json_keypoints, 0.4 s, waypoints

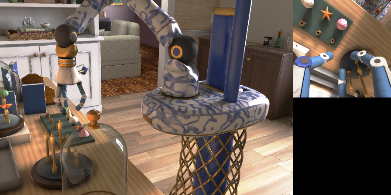R 466 -110 168, 1 0 -100, -4 100 0, 43, tips 0 -30 146, 26 15 147, -26 15 146. Base. Camera 731 856 547, -49 -81 -33, -86 51 4
{"arm": {"points": [464.9, -110.1, 288.4, 467.0, -141.3, 168.3, 464.5, -78.0, 168.5], "thumb": [0.0, -30.0, 146.3], "index": [25.6, 14.8, 146.7], "middle": [-25.7, 14.7, 146.2]}, "base": [0.0, 0.0, 0.000]}

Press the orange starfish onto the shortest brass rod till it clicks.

{"arm": {"points": [396.7, -218.4, 206.5, 390.4, -249.2, 86.4, 402.9, -186.8, 86.6], "thumb": [0.0, -30.1, 146.3], "index": [25.8, 14.8, 146.6], "middle": [-25.9, 14.7, 146.1]}, "base": [0.0, -0.1, 0.000]}
